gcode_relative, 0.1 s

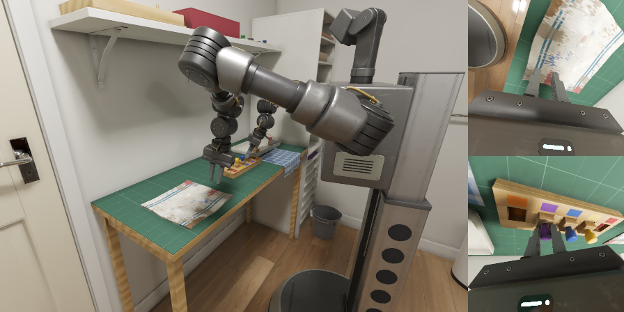R 502 -295 843, 43 10 -90, -23 97 0, 20. L 497 130 891, 20 0 -98, 98 0 20, 22. Base. Camera 158 826 1263, 33 -88 -34, -94 -35 0

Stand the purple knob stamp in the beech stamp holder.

T1 G91 G1 X0.0 Y0.0 Z0.0 A0.0 B0.0 C0.0 S45.2
